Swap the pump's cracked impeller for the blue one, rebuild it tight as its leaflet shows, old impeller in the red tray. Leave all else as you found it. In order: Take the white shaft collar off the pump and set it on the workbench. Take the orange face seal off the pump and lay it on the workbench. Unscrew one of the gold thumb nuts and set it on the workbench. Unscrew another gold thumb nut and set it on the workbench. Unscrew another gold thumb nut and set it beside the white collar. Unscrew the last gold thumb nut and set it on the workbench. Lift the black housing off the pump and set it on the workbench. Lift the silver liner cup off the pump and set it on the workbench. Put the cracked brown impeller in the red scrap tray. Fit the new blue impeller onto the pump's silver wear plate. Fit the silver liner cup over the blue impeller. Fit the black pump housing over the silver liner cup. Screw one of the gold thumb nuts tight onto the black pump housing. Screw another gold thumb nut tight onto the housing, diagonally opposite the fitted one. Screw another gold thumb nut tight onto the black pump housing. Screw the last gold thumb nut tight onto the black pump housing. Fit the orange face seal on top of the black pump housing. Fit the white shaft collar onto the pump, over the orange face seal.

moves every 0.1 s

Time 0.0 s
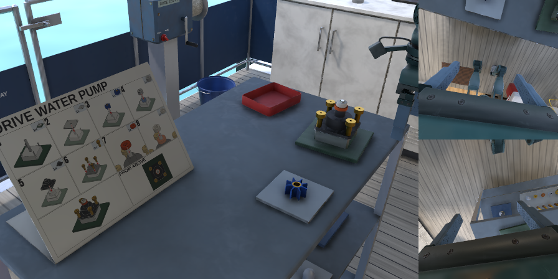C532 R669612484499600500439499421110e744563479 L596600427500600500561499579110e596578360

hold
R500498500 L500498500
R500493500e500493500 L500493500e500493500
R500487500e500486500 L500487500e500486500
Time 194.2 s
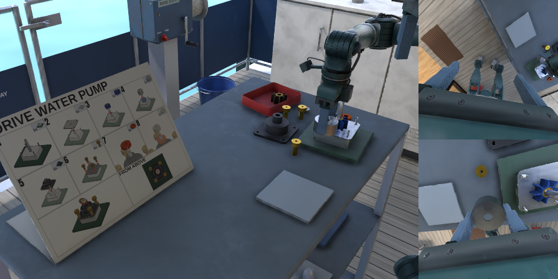C532 R576629483498600500554501584058e621589541 L582562403500600501491499600110e627540354

R524460538
R528472546
R530485549499500499500
R529496545
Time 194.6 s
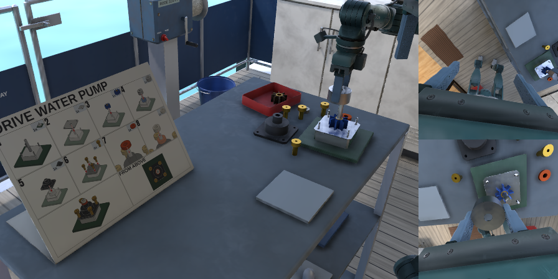C532 R588619502498600499554502584058e636583555 L582562403500600501491499600110e627540354

R522511533
R513521520
R505523509
R501519503
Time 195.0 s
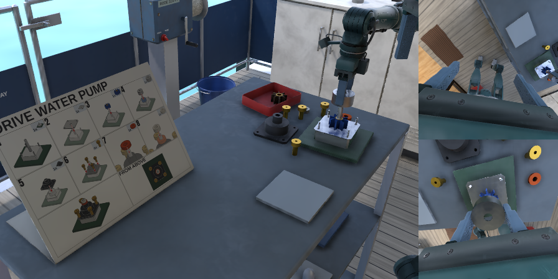C532 R593627510499600499553501584058e647583562 L582562403500600501491499600110e627540354

R500511500
hold
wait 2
R500500501
R500501501501500500500
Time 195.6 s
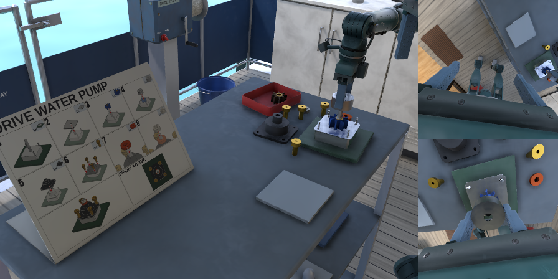C532 R593629510499600499553502584058e647584562 L582562403500600500491500600110e627540354

R501503500
R501504500
R500505500
R499505500
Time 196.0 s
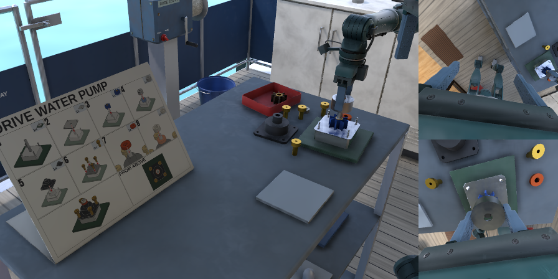C532 R593631510499600500553501584058e648584562 L582562403500600500491500600110e627540354

R499505500
R500505500
R500505500
R500505500
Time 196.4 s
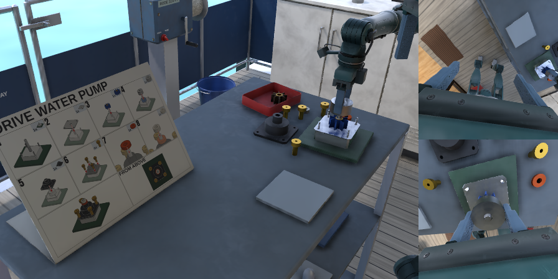C532 R593633510499600500554501584058e648585562 L582562403500600500491500600110e627540354

R500505500
R500505500
R500505500
R500506500
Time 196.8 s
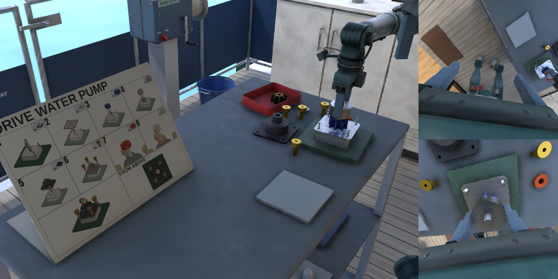C532 R593636510499600500553501584058e648586562 L582562403500600500491500600110e627540354

R500506500
R501505500
R500505500
R500505500
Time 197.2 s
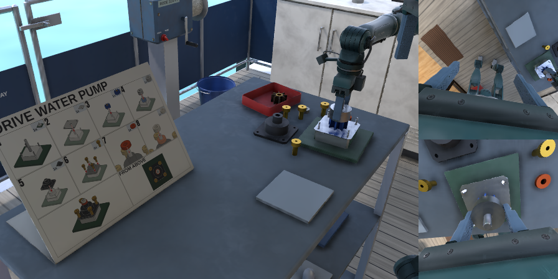C532 R593638510499600500554501584058e648586562 L582562403500600500491500600110e627540354

R500505500
R500507500
R500500500500500500500
hold
